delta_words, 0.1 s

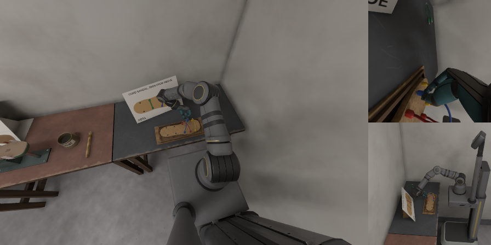R 22 682 431, 23 80 -56, 94 -5 33, 0, tips 12 32 105, 14 46 106, 5 37 57. Base. Camera 741, 0 86 51, 100 0 0

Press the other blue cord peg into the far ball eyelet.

R down 9 open 1t501508497i501491497m500500500 B500500500
